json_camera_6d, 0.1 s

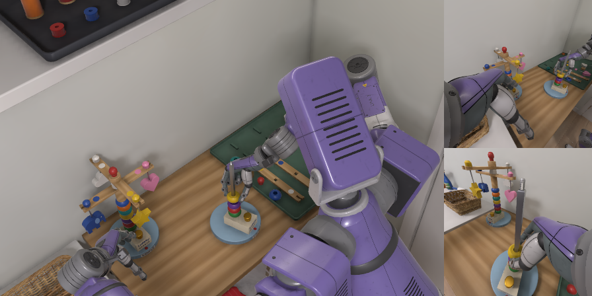R 33 135 1536, -18 92 35, -87 -32 39, 21, tips 15 22 124, 15 70 126, 7 45 63, -10 43 56. L -203 255 1262, 52 45 73, 35 66 -66, 96, tips 15 12 123, 21 -106 124, 4 -106 125, -13 -107 122. Base. Camera 1344, -6 -69 -72
{"right": {"position": [0.033, 0.135, 1.536], "rotation": [-0.467, 0.237, -0.852, -0.867, -0.315, 0.387], "gripper": 0.021, "thumb": [0.015, 0.022, 0.124], "index": [0.015, 0.070, 0.126], "middle": [0.007, 0.045, 0.063], "ring": [-0.010, 0.043, 0.056]}, "left": {"position": [-0.203, 0.255, 1.262], "rotation": [0.780, -0.597, -0.187, 0.350, 0.664, -0.660], "gripper": 0.096, "thumb": [0.015, 0.012, 0.123], "index": [0.021, -0.106, 0.124], "middle": [0.004, -0.106, 0.125], "ring": [-0.013, -0.107, 0.122]}, "base": [0.000, 0.000, 0.000]}

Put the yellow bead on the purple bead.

{"right": {"position": [0.034, 0.143, 1.545], "rotation": [-0.468, 0.237, -0.851, -0.865, -0.317, 0.388], "gripper": 0.005, "thumb": [0.016, 0.034, 0.122], "index": [0.016, 0.058, 0.123], "middle": [0.007, 0.044, 0.063], "ring": [-0.010, 0.043, 0.056]}, "left": {"position": [-0.203, 0.255, 1.262], "rotation": [0.780, -0.597, -0.187, 0.350, 0.664, -0.660], "gripper": 0.096, "thumb": [0.015, 0.012, 0.123], "index": [0.021, -0.106, 0.124], "middle": [0.004, -0.106, 0.125], "ring": [-0.013, -0.107, 0.122]}, "base": [0.000, 0.000, 0.000]}
